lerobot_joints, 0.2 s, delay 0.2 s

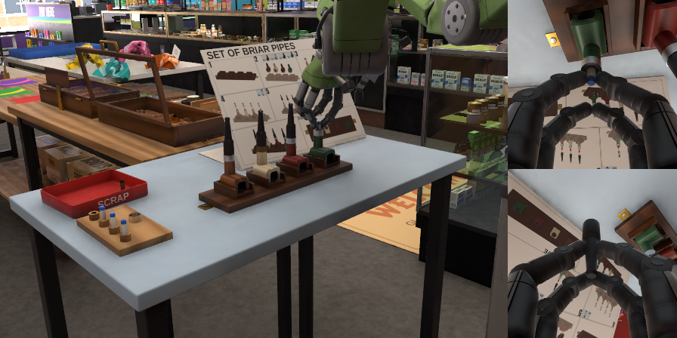R joints 25 -12 57 67 152 131 -22, 512 -314 182, 24 24 -94, -70 71 0, 7, tips 19 -12 146, 18 11 146, -18 5 146, -18 -5 146. L joints -46 17 18 67 136 103 91, 506 -170 118, 35 -7 -93, 21 98 0, 7, tips 18 10 147, 18 -13 147, -18 -7 146, -18 7 146. Torso joints 830. Base. Camera -317 713 401, 72 -61 -32, -66 -75 -3
{"right_j1.pos": 25.4, "right_j2.pos": -11.5, "right_j3.pos": 57.0, "right_j4.pos": 66.6, "right_j5.pos": 151.6, "right_j6.pos": 131.2, "right_j7.pos": -22.0, "right_grip.pos": 5, "right_thumb_x.pos": 19.0, "right_thumb_y.pos": -11.8, "right_thumb_z.pos": 145.5, "right_index_x.pos": 18.4, "right_index_y.pos": 10.8, "right_index_z.pos": 145.7, "right_middle_x.pos": -18.4, "right_middle_y.pos": 5.0, "right_middle_z.pos": 145.7, "right_ring_x.pos": -18.4, "right_ring_y.pos": -5.0, "right_ring_z.pos": 145.7, "left_j1.pos": -46.1, "left_j2.pos": 17.5, "left_j3.pos": 18.3, "left_j4.pos": 67.1, "left_j5.pos": 136.0, "left_j6.pos": 103.1, "left_j7.pos": 90.9, "left_grip.pos": 5, "left_thumb_x.pos": 18.4, "left_thumb_y.pos": 9.9, "left_thumb_z.pos": 147.3, "left_index_x.pos": 18.4, "left_index_y.pos": -12.9, "left_index_z.pos": 147.4, "left_middle_x.pos": -18.4, "left_middle_y.pos": -7.0, "left_middle_z.pos": 145.8, "left_ring_x.pos": -18.4, "left_ring_y.pos": 7.1, "left_ring_z.pos": 145.8, "t1.pos": 829.8, "forward.pos": 0.0, "left.pos": 0.0, "turn_left.pos": 0.0}

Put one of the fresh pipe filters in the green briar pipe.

{"right_j1.pos": 23.2, "right_j2.pos": -13.2, "right_j3.pos": 57.3, "right_j4.pos": 68.6, "right_j5.pos": 151.3, "right_j6.pos": 131.1, "right_j7.pos": -19.6, "right_grip.pos": 0, "right_thumb_x.pos": 19.0, "right_thumb_y.pos": 3.1, "right_thumb_z.pos": 138.6, "right_index_x.pos": 17.4, "right_index_y.pos": -10.3, "right_index_z.pos": 135.5, "right_middle_x.pos": -18.4, "right_middle_y.pos": -18.0, "right_middle_z.pos": 132.6, "right_ring_x.pos": -18.4, "right_ring_y.pos": 18.0, "right_ring_z.pos": 132.6, "left_j1.pos": -46.1, "left_j2.pos": 16.4, "left_j3.pos": 20.3, "left_j4.pos": 68.8, "left_j5.pos": 134.7, "left_j6.pos": 106.1, "left_j7.pos": 88.8, "left_grip.pos": 15, "left_thumb_x.pos": 18.4, "left_thumb_y.pos": 16.9, "left_thumb_z.pos": 147.0, "left_index_x.pos": 18.4, "left_index_y.pos": -18.5, "left_index_z.pos": 146.9, "left_middle_x.pos": -18.4, "left_middle_y.pos": -15.5, "left_middle_z.pos": 146.3, "left_ring_x.pos": -18.4, "left_ring_y.pos": 15.6, "left_ring_z.pos": 146.3, "t1.pos": 829.8, "forward.pos": 0.1, "left.pos": 0.0, "turn_left.pos": 0.0}
